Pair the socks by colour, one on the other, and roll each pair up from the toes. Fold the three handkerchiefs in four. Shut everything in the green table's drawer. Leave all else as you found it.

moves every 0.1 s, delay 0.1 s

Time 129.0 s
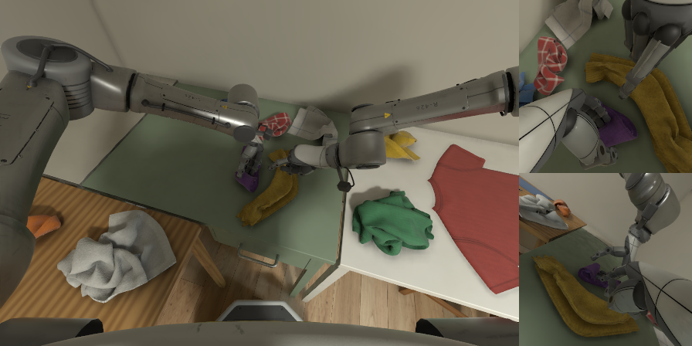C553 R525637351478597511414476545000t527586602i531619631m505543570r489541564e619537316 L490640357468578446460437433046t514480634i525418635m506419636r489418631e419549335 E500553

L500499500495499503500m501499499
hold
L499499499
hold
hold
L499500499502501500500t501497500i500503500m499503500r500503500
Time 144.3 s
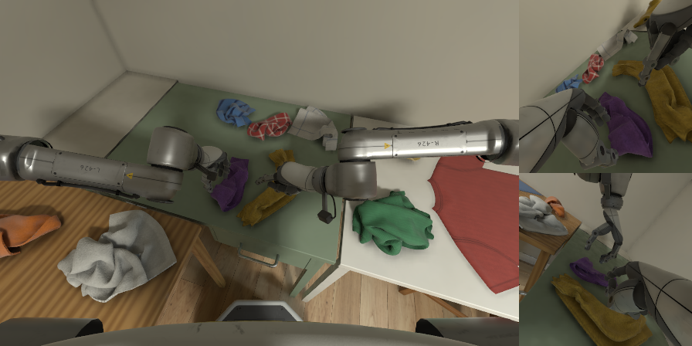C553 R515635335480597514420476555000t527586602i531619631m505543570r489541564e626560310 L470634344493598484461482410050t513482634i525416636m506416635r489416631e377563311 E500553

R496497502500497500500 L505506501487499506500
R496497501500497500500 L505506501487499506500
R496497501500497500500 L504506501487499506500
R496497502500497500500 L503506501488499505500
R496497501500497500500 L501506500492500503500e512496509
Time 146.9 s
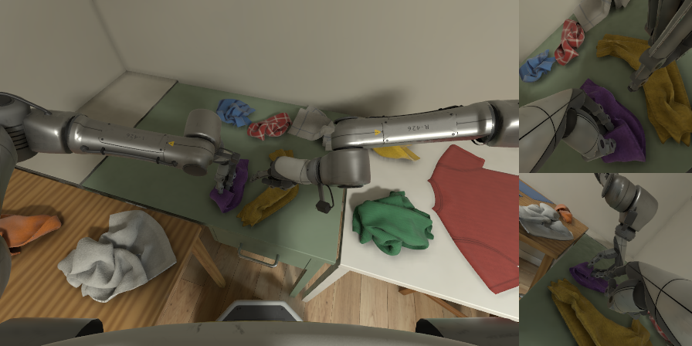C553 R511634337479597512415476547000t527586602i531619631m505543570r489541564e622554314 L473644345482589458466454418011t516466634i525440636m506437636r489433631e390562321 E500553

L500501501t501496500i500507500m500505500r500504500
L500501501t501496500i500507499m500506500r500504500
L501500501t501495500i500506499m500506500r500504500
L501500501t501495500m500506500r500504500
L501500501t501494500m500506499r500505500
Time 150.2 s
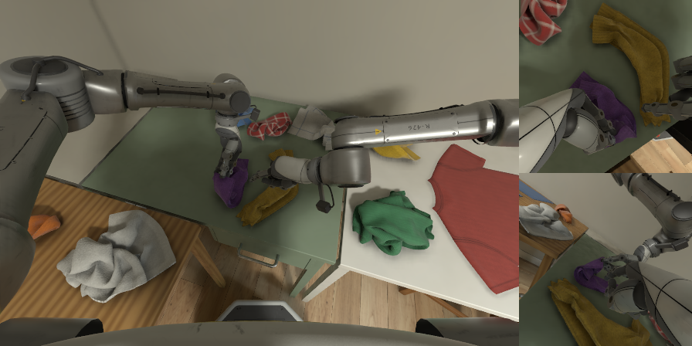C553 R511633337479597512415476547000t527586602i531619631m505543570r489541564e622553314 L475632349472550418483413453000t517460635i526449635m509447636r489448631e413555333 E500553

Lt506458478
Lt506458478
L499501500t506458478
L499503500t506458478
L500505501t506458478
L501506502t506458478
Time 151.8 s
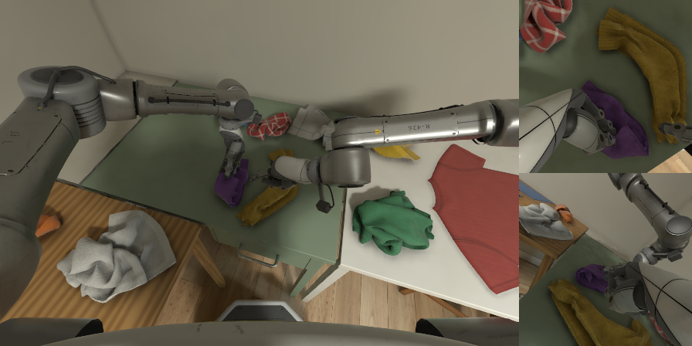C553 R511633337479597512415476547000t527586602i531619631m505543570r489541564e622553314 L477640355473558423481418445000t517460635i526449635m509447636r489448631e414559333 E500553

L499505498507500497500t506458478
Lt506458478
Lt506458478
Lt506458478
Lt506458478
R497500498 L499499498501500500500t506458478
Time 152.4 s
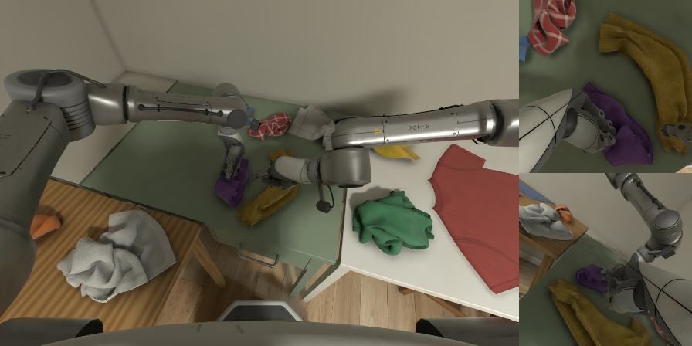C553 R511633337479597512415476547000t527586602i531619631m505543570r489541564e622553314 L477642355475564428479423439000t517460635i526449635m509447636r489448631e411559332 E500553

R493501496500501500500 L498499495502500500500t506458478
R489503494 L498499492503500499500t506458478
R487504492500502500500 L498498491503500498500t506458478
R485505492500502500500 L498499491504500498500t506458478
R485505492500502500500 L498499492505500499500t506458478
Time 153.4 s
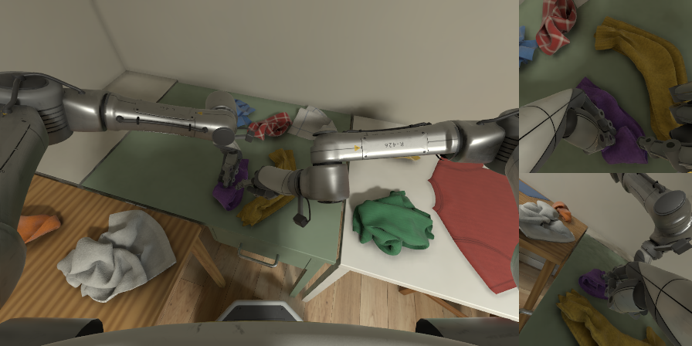C553 R501637332480597513418476551000t527586602i531619631m505543570r489541564e615567317 L476643349478574437475433430000t517460635i526449635m509447636r489448631e403558329 E500553

R500500499 L500499499t506458478
Lt506458478
Lt506458478
Lt506458478
Lt506458478
Lt506458478
Lt506458478
Lt506458478
R497503500 Lt506458478
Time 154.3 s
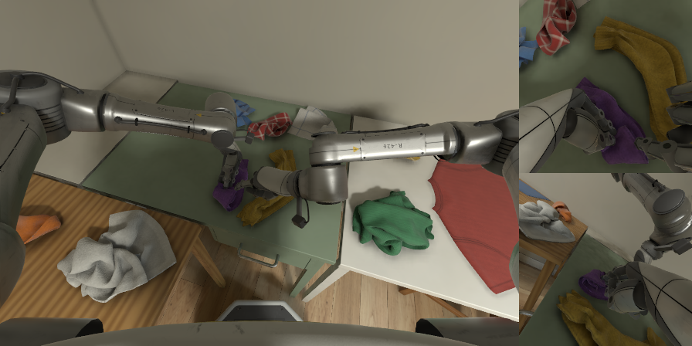C553 R500637332480597513418476551000t527586602i531619631m505543570r489541564e615568317 L476643349477574437476433430000t517460635i526449635m509447636r489448631e403558329 E500553

R492510503 Lt506458478
R489515505 Lt506458478
R490516504 Lt506458478
R493515502 Lt506458478
R496513501 Lt506458478
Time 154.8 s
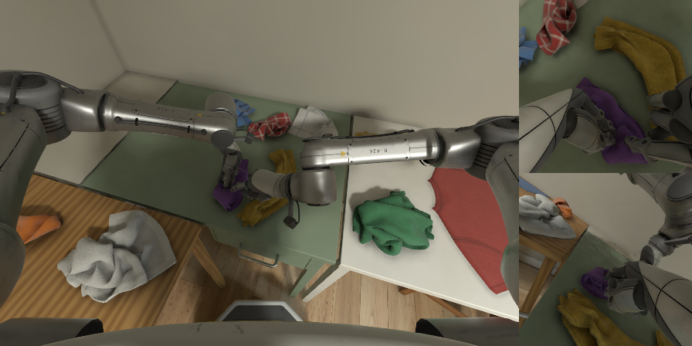C553 R496645334480597513418476551000t527586602i531619631m505543570r489541564e610574318 L476643349477574437476433430000t517460635i526449635m509447636r489448631e403558329 E500553

R498512501 Lt506458478
R499512501 Lt506458478
R500509500 Lt506458478
Ri500499500 Lt506458478
Lt506458478
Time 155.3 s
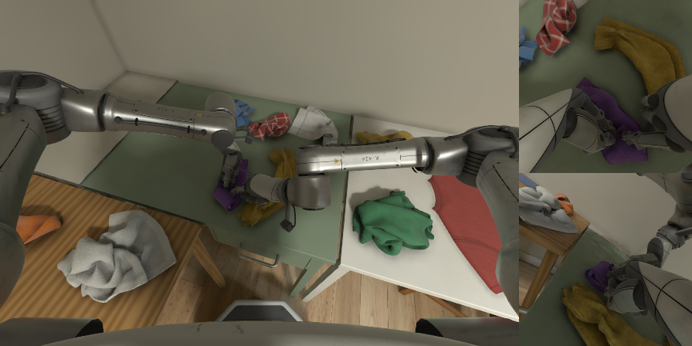C553 R496650335479597513418475551000t527586602i531621631m505543570r489541564e609577318 L476643349477574437476433430000t517460635i526449635m509447636r489448631e403558329 E500553

Lt506458478
Ri500497501 Lt506458478
L500498499t505463482i494516492m497510494r499498501
L499497498t501485493i499496500m498495498r499491501
Ri499496501 L499496498t497513499i501479501m500478500r500474501
L499496498t496524500i500474501m499476500r500469501
L500496498t496526501i499480499m498483499r500481499
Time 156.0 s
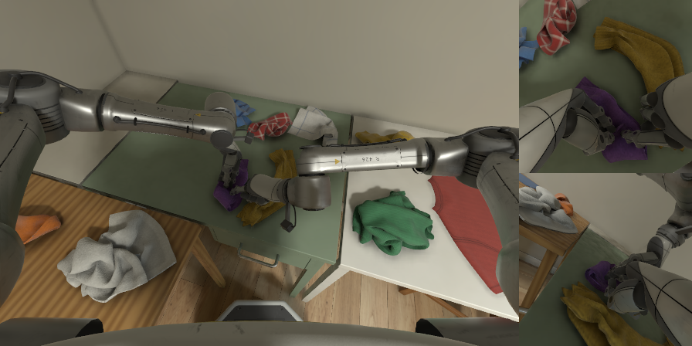C553 R496650335479597513418475551000t527586602i531618631m505543570r489541564e609577318 L476642348477574437475433430013t516463633i526435636m508432636r488430633e402557329 E500553

L500496497t498512500i498487499m498489499r500493498
hold
Lm500497501
hold
Ri500499501
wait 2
L499499499i501500501
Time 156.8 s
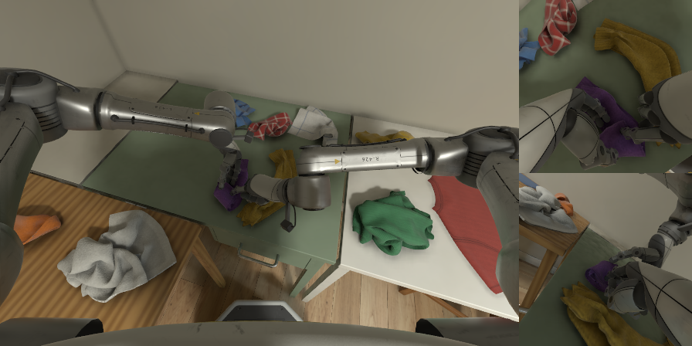C553 R496650335479597513418475551000t527586602i531618631m505543570r489541564e609577318 L475641348477574437476433430048t513481634i524418635m506418636r488417631e402557329 E500553

L499498499
L499494501
L499489503
L498487504
Ri501499500 L497487502501500499500
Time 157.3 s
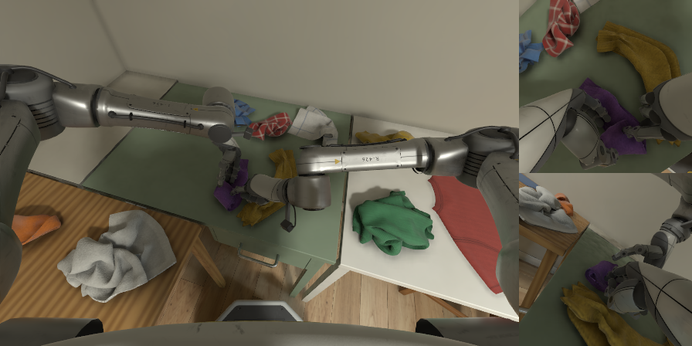C553 R496650335479597513418475551000t527586602i531618631m505543570r489541564e609577318 L475638349477574437476433430048t513481634i525418636m506418636r488417631e401555329 E500553

L496487500506500497500i499500499
L495487498512501496500
R499500499 L494487496515501495500
L493487495516500494500
Ri500499500 L493488494515500494500
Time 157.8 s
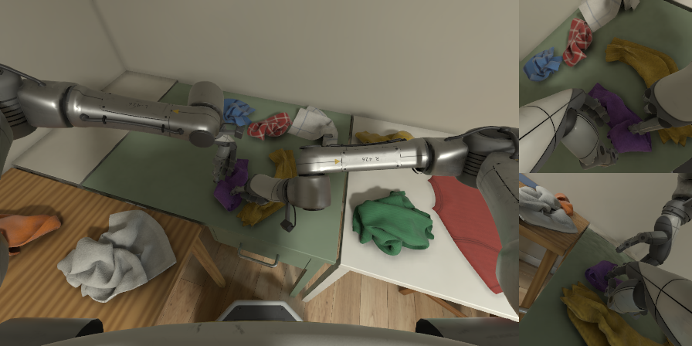C553 R496650335479597513418475551000t527586602i532618631m505543570r489541564e609577318 L472632349483587454471451418048t513481634i524418635m506418636r488417631e391552323 E500553

L493490493515501494500
Ri499499500 L494493493515501495500
Ri499499501 L495495492515500494500
L496498491516501494500
Ri500499501 L496500489517501494500e480518480
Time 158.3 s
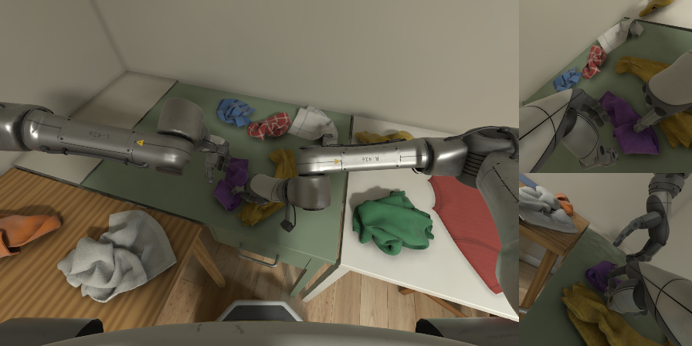C553 R496650335479597513418475551000t527586602i531619631m505543570r489541564e609577318 L470628347493598481466480408048t513481634i524418635m506418636r488417631e379556313 E500553

L497502488517501493500
L497503487517501493500
L498505486517501493500
L498507485518501493500
L499509484518501493500
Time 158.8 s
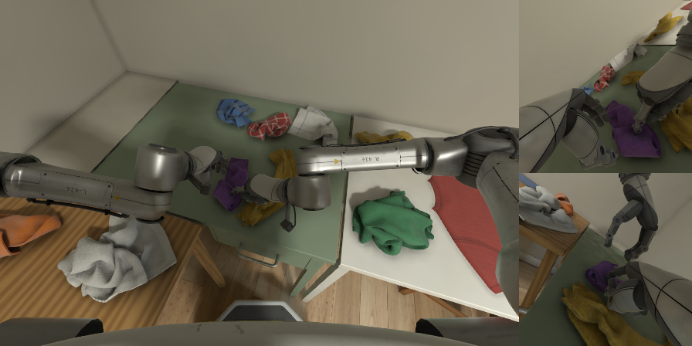C553 R496650336479597513418475551000t527586602i531619631m505543570r489541564e609577318 L469630342505599513463515408048t513481634i524418635m506418636r488417631e370571300 E500553

L500510484516501494500
L500507489510501496500e495519482
hold
hold
hold
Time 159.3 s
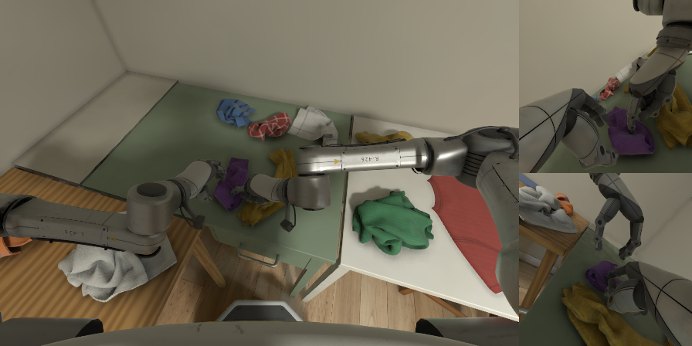C553 R496650336479597513418475551000t527586602i531618631m505543570r489541564e609578318 L469632338512595528464531412048t513481634i524418635m506418636r488417631e367580292 E500553

L501500499
Ri500499500
R502498498 L501501499
R505495496 L501504501499501501500
R507492495 L502506501498501501500
R508491495i501500500 L503507500498501501500
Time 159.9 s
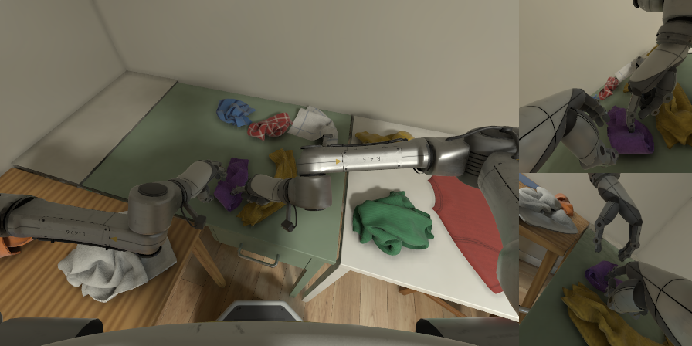C553 R497649335479597513418476551000t527586602i531618631m505543570r489541564e611576317 L470634339511596527463530412048t513481634i524418635m506418636r488417631e368580293 E500553

R509491495 L504509499498502501500
R510490495i500501500 L505510498498502501500
R511489495 L505511497498502501500
R513489496 L505512497498502501500
R515489497 L504512497499502501500e504503504
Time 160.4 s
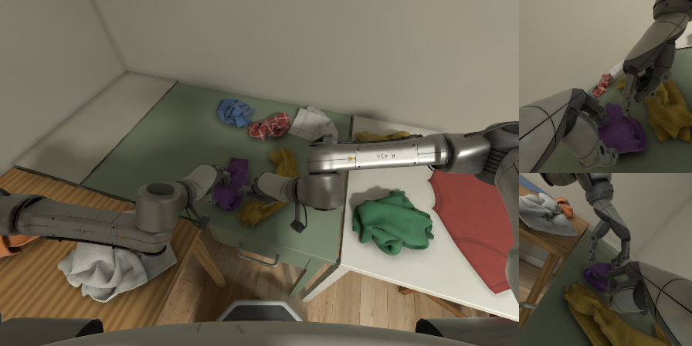C553 R502644333480597513418476552000t527586602i531619631m505543570r489541564e616571315 L472640338510597523460525412048t513481634i524418635m506418636r488417631e370583294 E500553

R516489498 L503510498
R516488498 L502509498
R517487499 L501508499
R514490499 L500506499
R507494499
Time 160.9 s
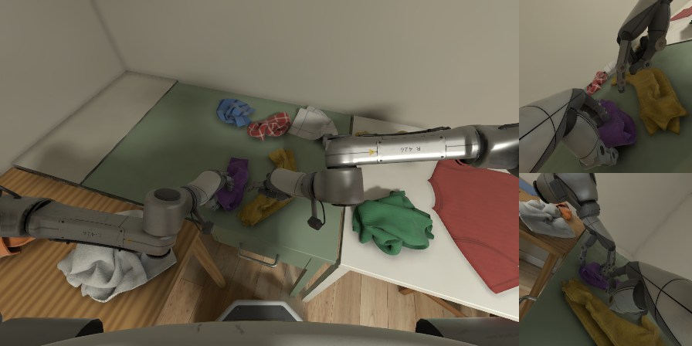C553 R511638332480597513418476552000t527586602i531619631m505543570r489541564e624563311 L473645338510597523458525413048t513481634i524418635m506418636r488417631e371585294 E500553

L501501498499500500500
R500500500 L501501499
hold
Lm501499499
hold
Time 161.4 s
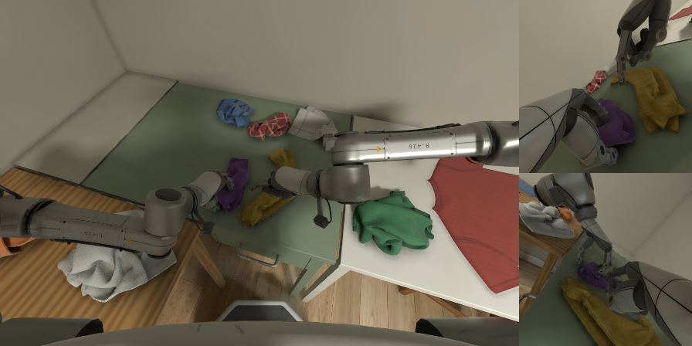C553 R512637332480597513418476551000t527586602i531619631m505543570r489541564e624562311 L473645338510597522458524412047t513481634i524418635m507417635r488417631e371585294 E500553

hold
L500500500502500499500t500499500i500501500m500501500r500501500
L501500500503500499500t501495500i500504500m499504500r500505500
L501500501503500498500t501495500
L501500501503500498500i500504500m500504500r500504500
L501499501503500499500t501497500i500504500m500504501r500504500
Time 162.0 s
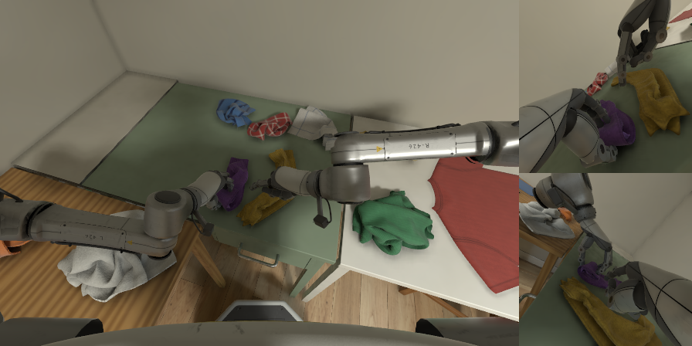C553 R512637332480597513418476551000t527586602i531619631m505543570r489541564e624562311 L473645338512596525459528413039t514476634i524422635m506421635r489422631e370587293 E500553

L501499501503500499500t501497500r500504500
L501499501503500498500t501497500i501504500m500504500r500504500
L501499500503500498500t501497500i501504500m500505500r500504500
L501499500503500499500t501496500i500504500m500505500r500504500
L501499501503500499500i500504500m500505500r500504500
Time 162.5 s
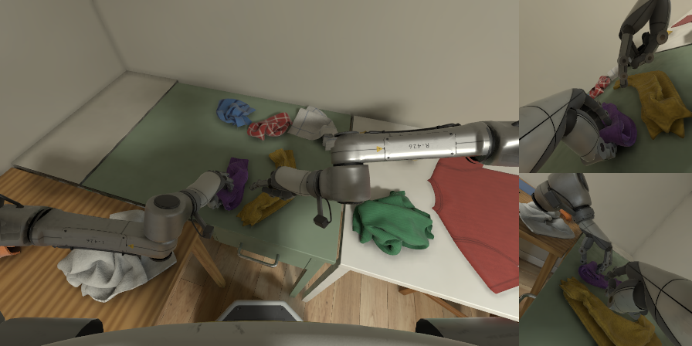C553 R512637332480597513418476551000t527586602i531619631m505543570r489541564e624562311 L474645339514594530460534415028t515472634i525428635m506428635r489428631e370589291 E500553

L501499501503500499500t501496500i500504500m500505500r500504500
L501499501503500499500i500504500m500505500r500504500
L501498501503500498500t501496500i500504500m500505500r500504500
L501499501503500498500i500504500m500505500r500504500
L500499501503500499500t501496500i500504500m500505500r500504500
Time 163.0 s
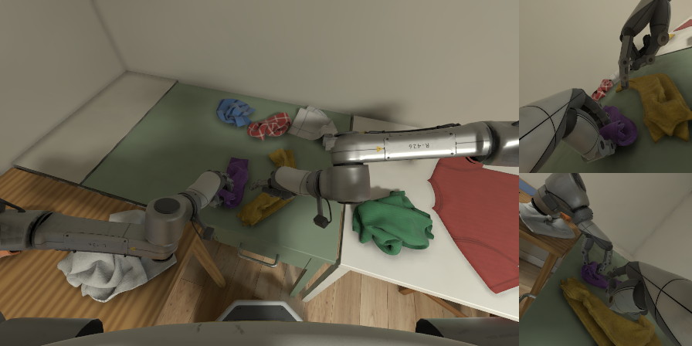C553 R512637332480597513418476551000t527586602i531619631m505543570r489541564e624562311 L474644340517592535461539417017t516468634i525434635m506435636r489434631e370591289 E500553

L501499501503500499500t501496500i500505500m500506499r500504500
L501499501503500499500t501495500i500505500m500506499r500504500
L501499501503500499500t501495500i500505500m500506499r500505500
L500499500502500499500t501494500i500506500m500506500r500505500
Lt500498499i499507499m500507499r500505500
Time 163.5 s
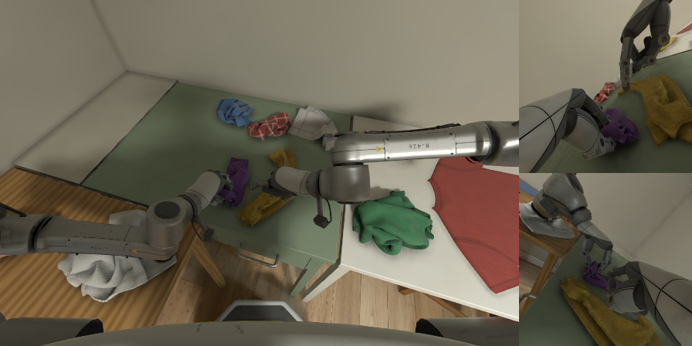C553 R512637332480597513418476551000t527586602i531619631m505543570r489541564e624562311 L475644341518590540461544419010t516466635i526439636m506440637r489441631e370592287 E500553

Li499508499m500508499r500505500
Li499508498m500509498r500505500
Lt501493499i499504499m500504498r500505500
Lt503477494i497510496m499507496
Lt505462486i496517492m499511493
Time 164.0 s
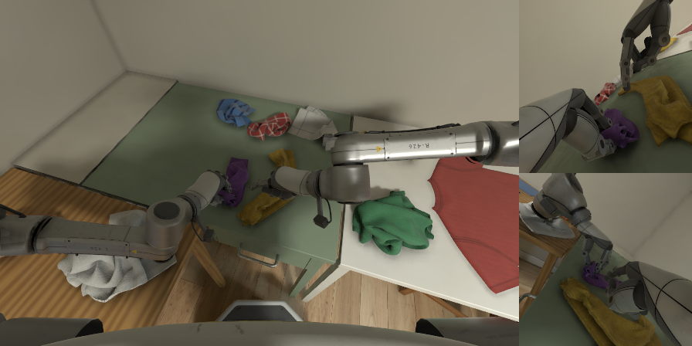C553 R512637332480597513418476551000t527586602i531619631m505543570r489541564e624562311 L474644341518590540461544419008t515468635i525444636m507443637r489448632e370592287 E500553

Lt506455479i495523488m499515491
Lt506456479i497524488
Lt506457479m498514492
Lt506457479m499515492
Lt506457479
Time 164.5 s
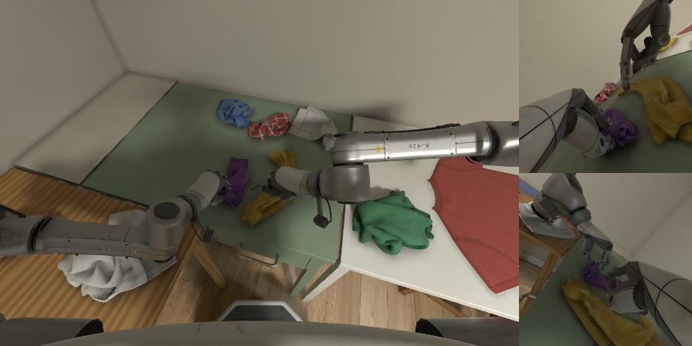C553 R512637332480597513418476551000t527586602i531619631m505543570r489541564e624562311 L474644341518590540461544419005t516465635i525444636m501444636r488449632e370592287 E500553

Lt506457480
Lt506457480
L501497500498500501500t506457480
R500499500 L501492502492499503500t506457479e505484519
R500499502 L502489503486498506500t506457479
R500499503500499500500 L502488504484497507500t506457479
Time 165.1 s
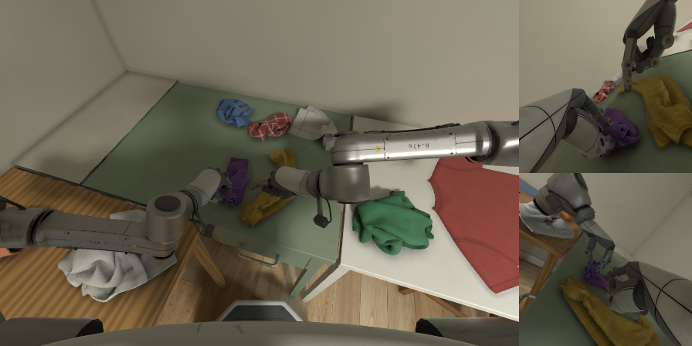C553 R512637333480597513418476551000t527586602i531619631m505543570r489541564e624562312 L475642342514594530461533414005t516465635i526445636m501444636r488449632e371587294 E500553

R499499502 L502488504484498508500t506457479
R499498502500498500500 L502489504484498508500t506457480
R499498503 L502491504484498507500t506457480
R499498504500498500500 L502492505484498507500t506457480
R498499503 L503493506483498507500t506456479e517469528
